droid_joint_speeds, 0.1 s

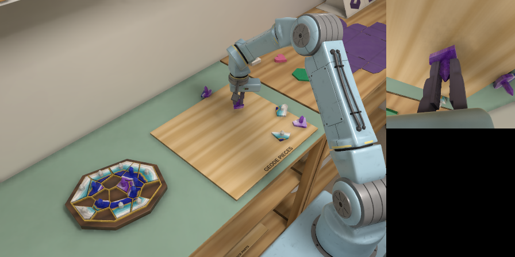R joints 29 46 15 88 -29 56 19, 603 -190 62, 0 0 -100, 68 73 0, 12. Torso joints 496. Base. Camera -28 636 884, 53 -51 -68, -70 -72 0

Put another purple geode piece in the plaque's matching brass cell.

[-0.17, -0.25, 0.10, 0.11, -0.05, 0.18, -0.15, 0.90, 0.000, 0.000, 0.000, 0.00]
